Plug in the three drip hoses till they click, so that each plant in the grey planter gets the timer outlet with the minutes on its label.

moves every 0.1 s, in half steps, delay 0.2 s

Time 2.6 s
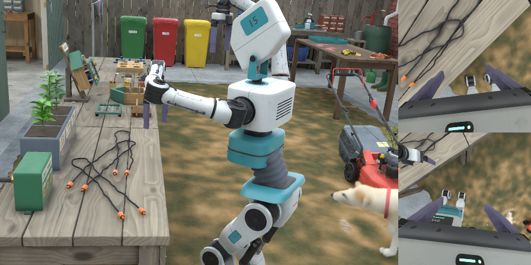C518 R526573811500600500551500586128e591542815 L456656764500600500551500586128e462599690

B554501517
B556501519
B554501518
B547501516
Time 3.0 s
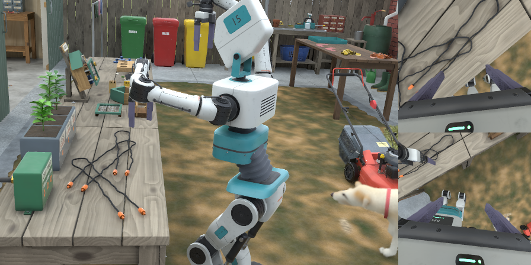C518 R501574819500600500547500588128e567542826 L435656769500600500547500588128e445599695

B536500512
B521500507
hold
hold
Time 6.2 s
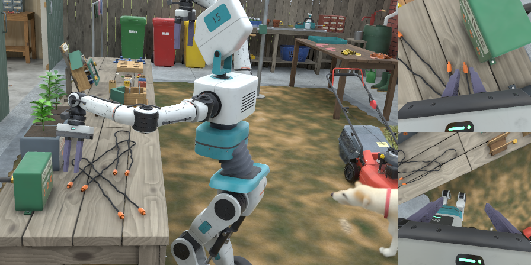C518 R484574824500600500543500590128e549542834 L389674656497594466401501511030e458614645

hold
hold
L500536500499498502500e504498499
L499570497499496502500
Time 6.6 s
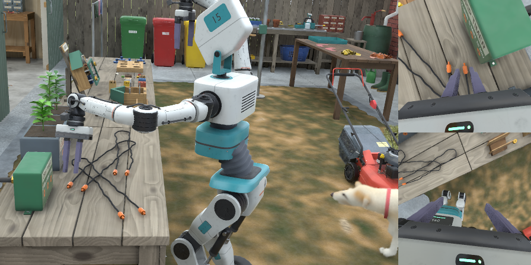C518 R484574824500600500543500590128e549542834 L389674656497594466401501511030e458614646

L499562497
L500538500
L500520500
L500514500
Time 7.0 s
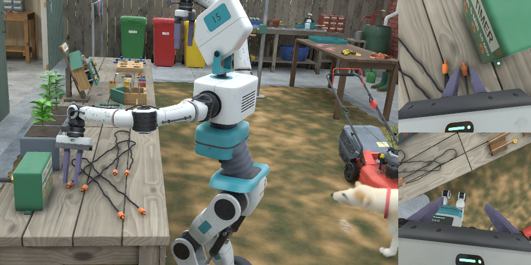C518 R484574824500600500543500590128e549542834 L388686656497594465400500509030e458615646

L500510500
L500510500502500501500
L500510500502500501470
hold
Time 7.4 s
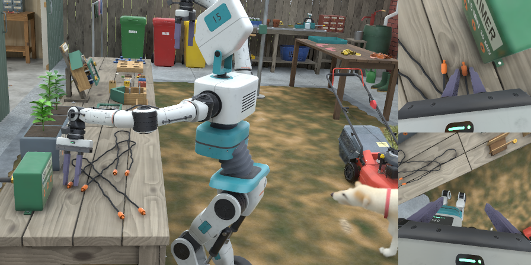C518 R484574825500600500543500590128e549542834 L389687656496594465400500509030e458615646

hold
hold
hold
hold
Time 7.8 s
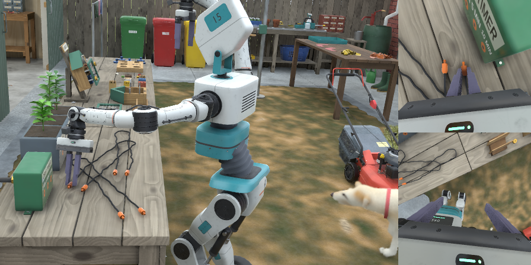C518 R485574825500600500543500590128e549542834 L389687656497594466400500509015e458615646

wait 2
L495494502500502500500
L497476509500508500500
L505452529500524500500
L512440551500540500500
L514446568500550500500
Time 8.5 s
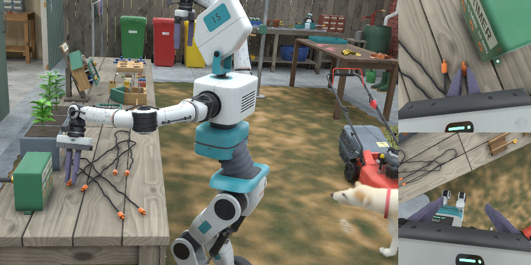C518 R484574824500600500543500590128e549542834 L389682659494594466402500518015e459614645

L514462581500552500500
L512474587501552498500
L513482591501554498500
L510490594503554499500
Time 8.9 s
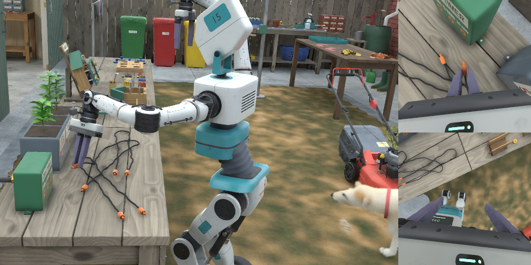C518 R484574824500600500543500590128e549542834 L392673673482594470413499550015e460614644

L505498595502554501500e484488516
L499504595500554500500
L491508594501552498500
L472518586501552498500
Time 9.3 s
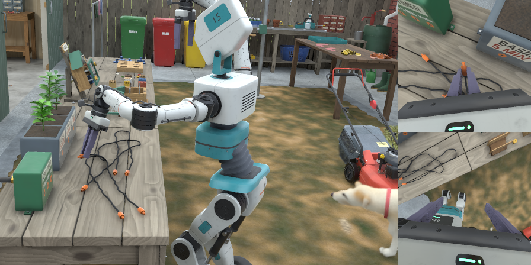C518 R484574824500600500543500590128e549542834 L393671697470594481445500584015e456611648

L457522570502552501500
L456520542502546501500
L462514517502534501500
L478508503502518501500
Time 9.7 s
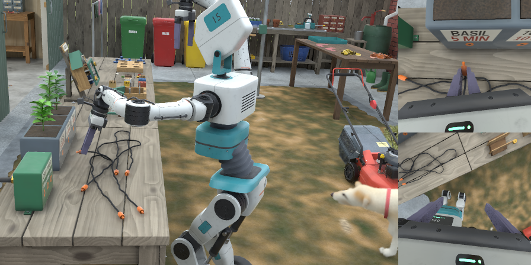C518 R484574824500600500543500590128e549542834 L386675712467594493481500598015e450611654

hold
hold
hold
hold
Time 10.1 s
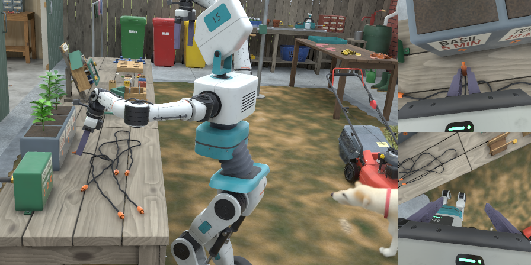C518 R484574824500600500543500590128e549542834 L383676712466594497489499599015e450612653

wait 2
L503500499
hold
L500500500
hold
L496500501
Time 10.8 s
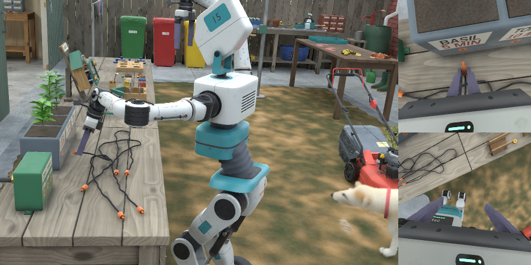C518 R484574824500600500543500590128e549542834 L383676712466594497489499599015e450612653

L478500501499500502500
L460500501499500504500
L460500501
L469498498
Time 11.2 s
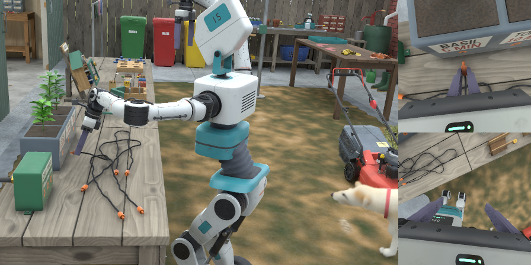C518 R484574824500600500543500590128e549542834 L380676712465594496489500599015e449612654

L477498498e492490512
L482500498
L480500497499500502500
L476502496499500504500
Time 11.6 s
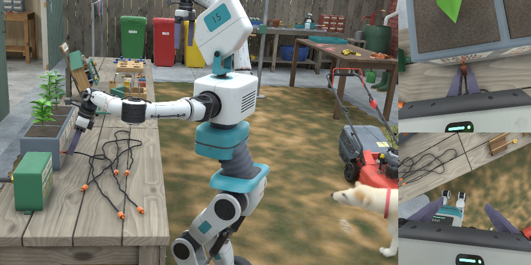C518 R484574824500600500543500590128e549543834 L373676712465593496489500599015e446610658

L468502495499500508500
L461504495499500510500
L455506495500500513500
L451506494
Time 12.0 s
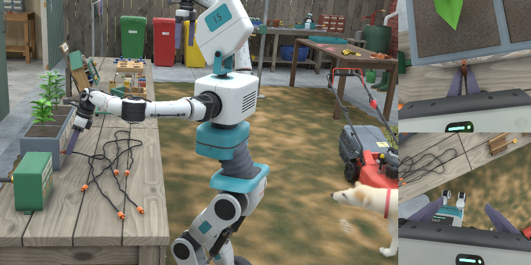C518 R485574824500600500543500590128e549542834 L372676712464593496489501599015e446610659

L456506493500500513500
L464504494501500511500
L484502497501500504500
L503500499502500501500
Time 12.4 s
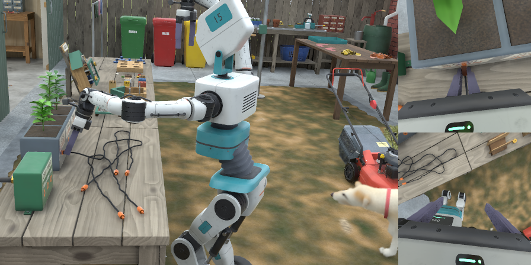C518 R485574824500600500543500590128e549543834 L371676711464593495489501599015e445611660

L506498500501500498500
hold
L506500502500500500500
hold
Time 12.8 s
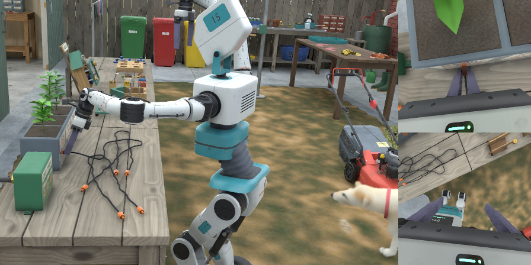C518 R484574824500600500543500590128e549543834 L371676711464593496489500599015e445611659

hold
L506498500501500498516
hold
hold
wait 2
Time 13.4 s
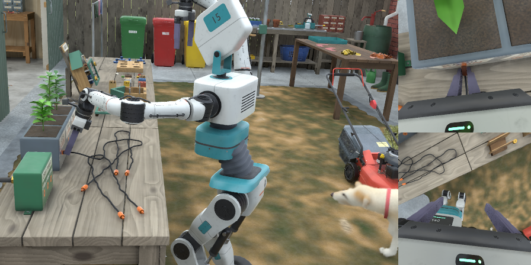C518 R484574824500600500543500590128e549543834 L371676711464593496489500599015e446611659

L502500501
L502500501
L511484498
L523466489500496500500
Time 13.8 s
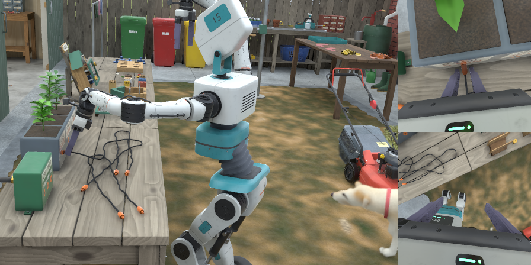C518 R484574824500600500543500590128e549543834 L371676712464593496489500599031e446611658

L543458462500478500500
L558458431500460500500
L559474408501450498500
L556490394501442498500
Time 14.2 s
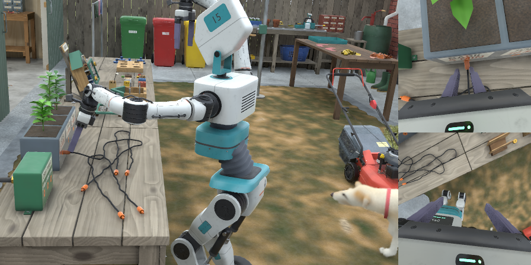C518 R484574824500600500543500590128e549543834 L379669706465593492478500597031e452610652

L551502389499438497500
L549510390499440497500
L547514389501440498500
L545518389500440500500
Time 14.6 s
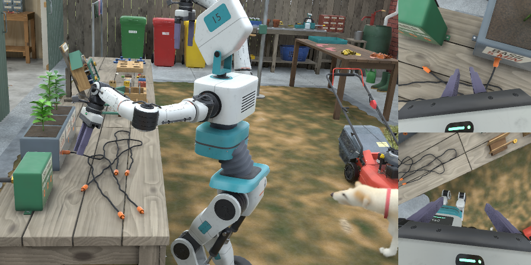C518 R484574824500600500543500590128e549543834 L390667683472594478439500579031e462614642

L542524392498440499500
L539530399499442497500
L529534428501450498500
L518532460500462500500
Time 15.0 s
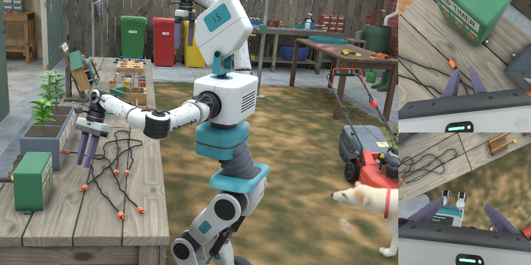C518 R484574824500600500543500590128e549543834 L399671661483594470413499548031e470616637

L508520484498478499500
hold
hold
hold
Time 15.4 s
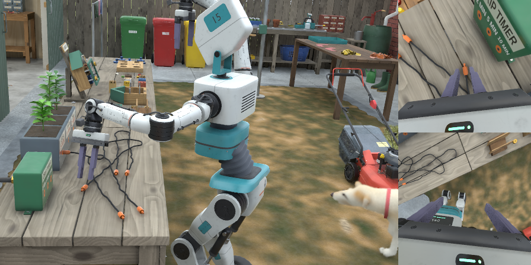C518 R484574824500600500543500590128e549543834 L404677650493594466402500520031e473617636

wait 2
L497498501
hold
L499500502
hold
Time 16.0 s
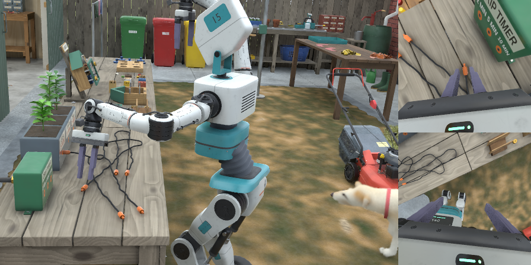C518 R484574824500600500543500590128e549543834 L403677651493594466402500521031e473617636

hold
L500524500502500501500
L502548501
L503546499
L500532500
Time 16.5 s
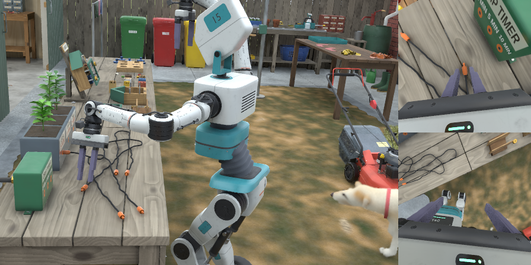C518 R484574824500600500543500590128e549543834 L403680651493594467402500521031e473617636

L500520500
L500512500
hold
hold
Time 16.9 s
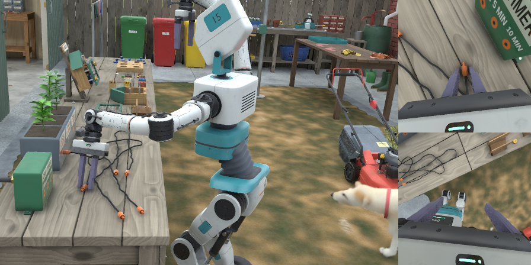C518 R484574824500600500543500590128e549542834 L403687651493594467402500521031e473618636

L500504500500502500470
hold
hold
hold
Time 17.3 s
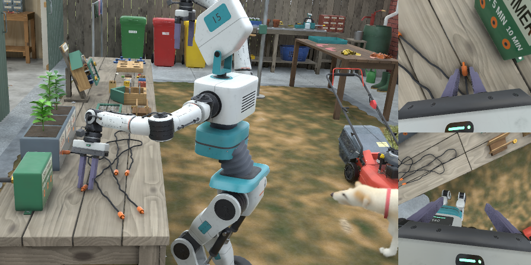C518 R484574824500600500543500590128e549543834 L403687651493594466402500521031e473618636

hold
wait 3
L498496499
L498484499502506501500
L498466495500522500500
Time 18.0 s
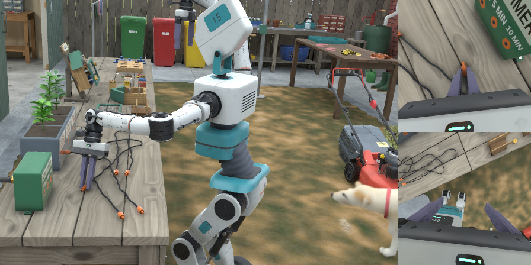C518 R484574824500600500543500590128e549543834 L404687651493594466402500521015e473618636

L497454490500538500500
L497452484500544500500
L495456477500546500500
L494462468500548500500
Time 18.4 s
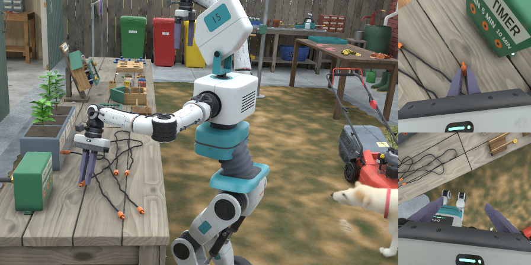C518 R484574824500600500543500590128e549543834 L403679650486594469409500541015e479618633

L494470462500550500500
L492482457500550500500
L488492456497548501500e537512492
L482502456497548501500e523512495
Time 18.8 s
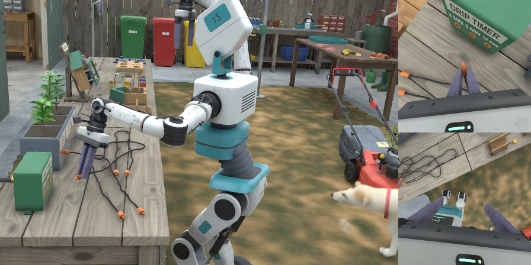C518 R484574824500600500543500590128e549543834 L402672642476594477430499571015e488619630

L478510459500550500500
L474518466500550500500
L469522474497548501500
L471520486497540501500
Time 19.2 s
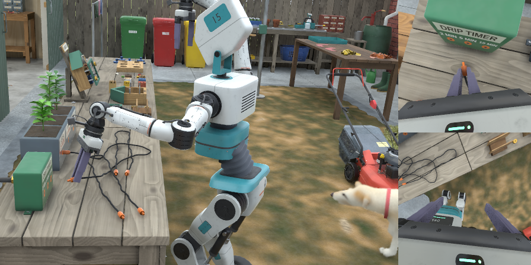C518 R484574824500600500543500590128e549543834 L398673633469594488461499592015e492621629

L480514495500530500500
L490506499500518500500
hold
hold
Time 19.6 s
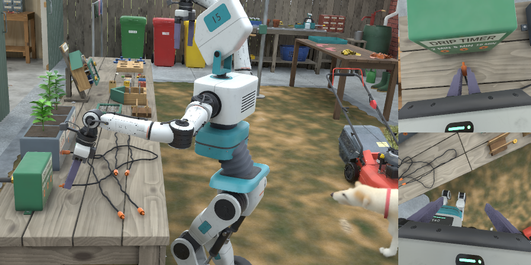C518 R484574824500600500543500590128e549542834 L392676630466594496487499599015e490621630

L480500502497500501500
L461500503497500503500
L461500501
L471500498
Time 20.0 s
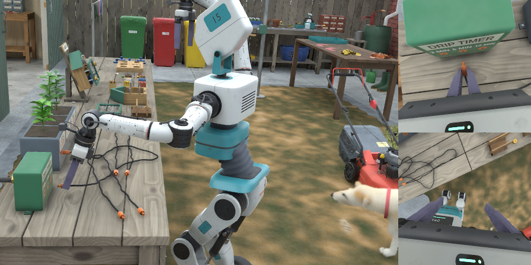C518 R484574824500600500543500590128e549542834 L389676630465594496488500599015e486620631

L478500497
L482500498
L480500497499500502500
L477502498501500504500
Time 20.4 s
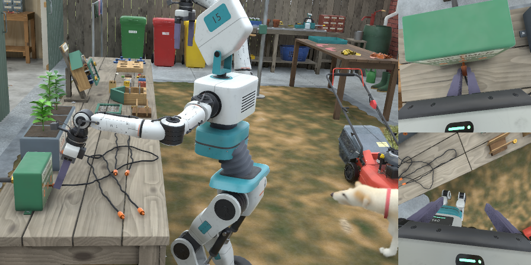C518 R484574824500600500543500590128e549542834 L383676630465593495488501599015e481619632

L469504498499500508500
L463504496499500510500
L460506494498500512500
L457506496498500512500
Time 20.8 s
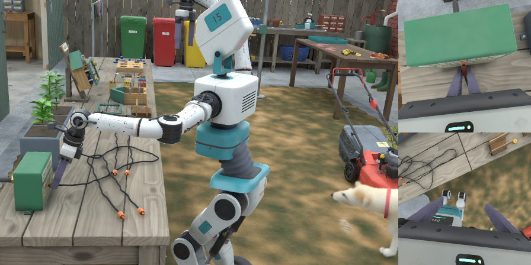C518 R485574825500600500543500590128e549542834 L381676630464593495488500599015e479618633

L461504497
L465504496
L484502499499500504500
L504498501501500498500
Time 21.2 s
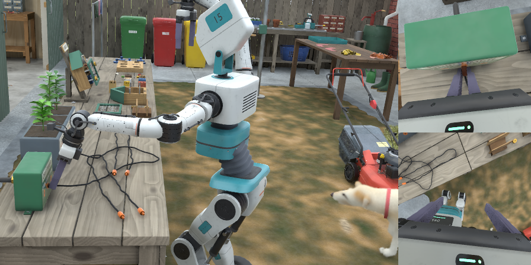C518 R485574825500600500543500590128e549542834 L380677630463593495488500599015e479618633

L508498503
hold
L505498504
L505498504501502498500
